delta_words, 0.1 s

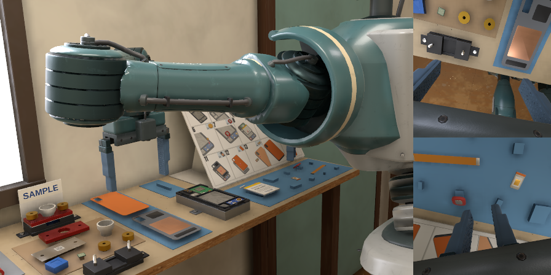R 235 363 1260, 0 100 0, -32 0 -95, 27. L -139 261 802, 0 100 0, 72 0 69, 110. Base. Camera 415, -1 23 97, 100 4 0

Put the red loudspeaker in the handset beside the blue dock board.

R right 16 down 11 away 25 cw 15 L right 0 B500500500
